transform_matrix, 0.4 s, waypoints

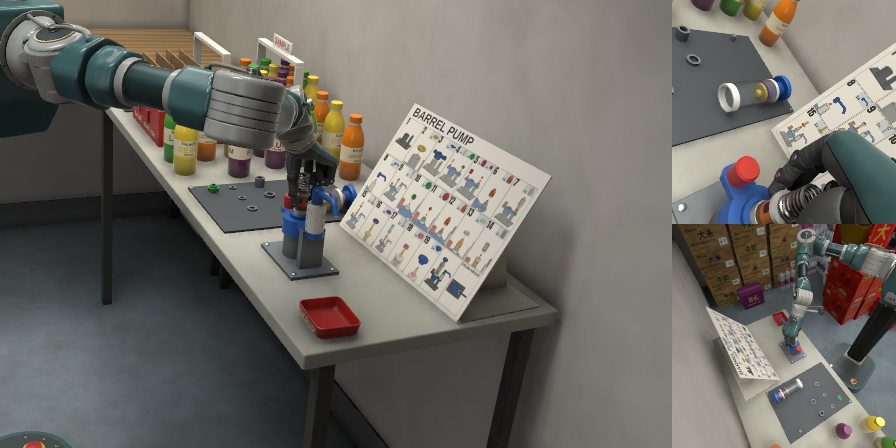R 486 -278 128, -1 0 -100, 97 24 -1, 22, tips 15 27 124, 24 62 126, 6 65 125, -10 40 66, -22 39 60. Base. Camera -603 -1378 763, 67 62 -40, 71 -70 11
matrix: -0.243 0.970 -0.006 0.486 0.970 0.243 -0.002 -0.278 -0.001 -0.006 -1.000 0.128; gripper: 0.022; thumb: 0.015 0.027 0.124; index: 0.024 0.062 0.126; middle: 0.006 0.065 0.125; ring: -0.010 0.040 0.066; little: -0.022 0.039 0.060
base: 0.000 0.000 0.000

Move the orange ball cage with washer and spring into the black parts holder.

matrix: -0.243 0.970 -0.006 0.486 0.970 0.243 -0.002 -0.278 -0.001 -0.006 -1.000 0.134; gripper: 0.020; thumb: 0.015 0.026 0.124; index: 0.024 0.062 0.125; middle: 0.006 0.059 0.125; little: -0.021 0.039 0.060
